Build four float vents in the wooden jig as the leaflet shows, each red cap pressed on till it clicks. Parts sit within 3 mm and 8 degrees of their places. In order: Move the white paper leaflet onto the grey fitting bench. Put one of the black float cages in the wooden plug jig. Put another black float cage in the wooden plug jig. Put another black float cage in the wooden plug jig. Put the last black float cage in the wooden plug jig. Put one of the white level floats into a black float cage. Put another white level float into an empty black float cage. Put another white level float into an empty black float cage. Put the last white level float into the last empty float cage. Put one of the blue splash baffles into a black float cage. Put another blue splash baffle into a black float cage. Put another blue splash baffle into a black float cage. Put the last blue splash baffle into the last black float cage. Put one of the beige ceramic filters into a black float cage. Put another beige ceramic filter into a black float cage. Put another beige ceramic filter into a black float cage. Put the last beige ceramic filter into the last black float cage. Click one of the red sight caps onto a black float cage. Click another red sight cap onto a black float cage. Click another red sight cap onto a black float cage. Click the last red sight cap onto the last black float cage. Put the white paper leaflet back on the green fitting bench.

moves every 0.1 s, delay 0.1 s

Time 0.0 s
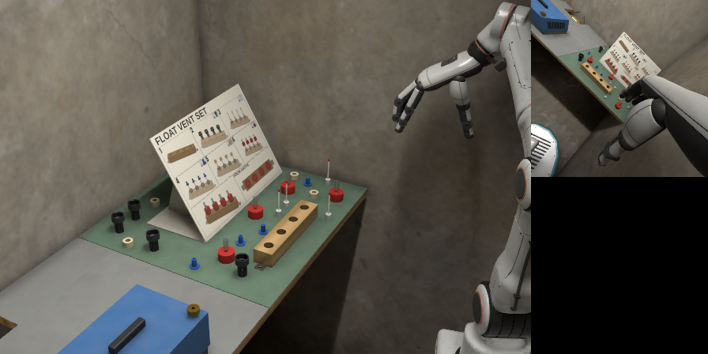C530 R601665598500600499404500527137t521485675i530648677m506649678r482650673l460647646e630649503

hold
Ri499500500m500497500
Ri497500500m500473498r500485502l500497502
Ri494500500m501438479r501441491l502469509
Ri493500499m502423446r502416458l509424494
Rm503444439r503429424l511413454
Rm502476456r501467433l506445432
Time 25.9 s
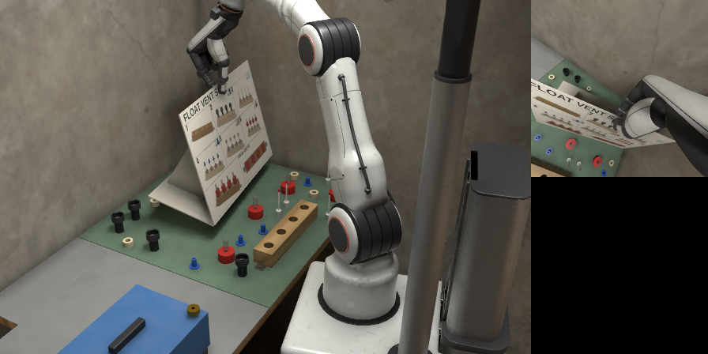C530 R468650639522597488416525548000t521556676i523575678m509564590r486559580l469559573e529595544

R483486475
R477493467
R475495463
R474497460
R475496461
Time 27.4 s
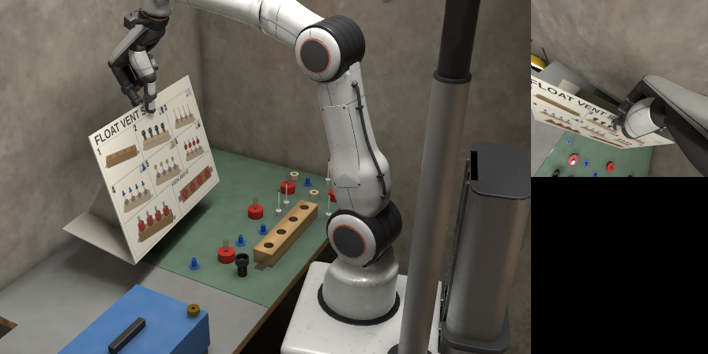C530 R429644584523596487416526548000t521556676i523575678m509564589r486560580l469560572e528589521

R479500459
R479499459
R479499459
R478499459
R478500459
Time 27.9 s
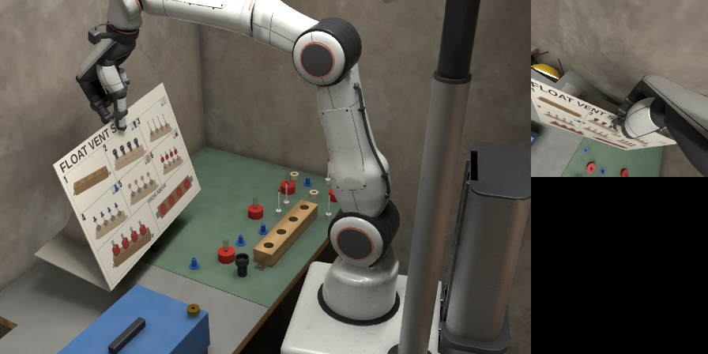C530 R415644559523596487416526548000t521556676i523575678m509564589r486561579l469560572e525589516

R479499461
R479499461
R479499460
R479499460
R479500460
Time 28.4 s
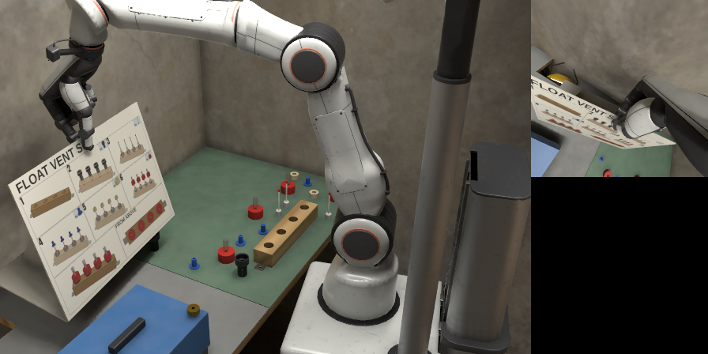C530 R403645537523596488416526548000t521556676i523575678m509564589r486561579l469560572e518591513

R479500460
R480500460
R483503466
R486508473
R492520485
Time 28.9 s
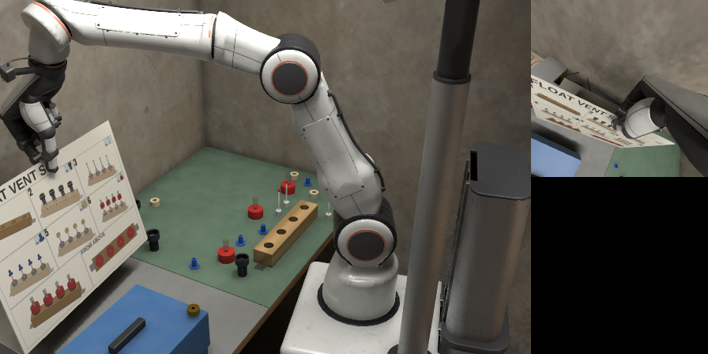C530 R391647517523597488416526548000t521556676i523575678m509564589r486561579l469560572e508595509

R497532495
R500538501
R498538503t504515495
R488530509
R477521515
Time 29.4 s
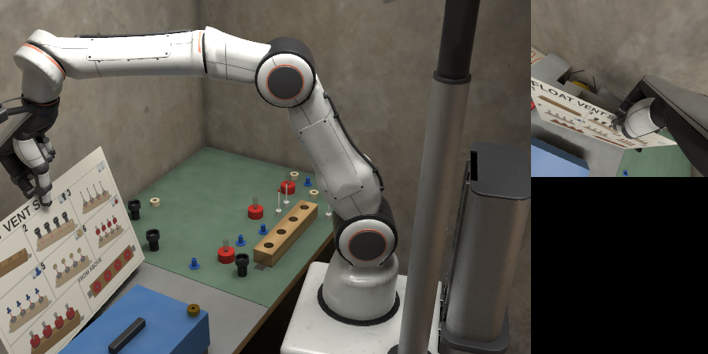C530 R388665515523596487416527547000t522556676i523575678m509564589r486561579l469560572e506596509

R472516518
R474513517
R481511513
R488507509
R495503505
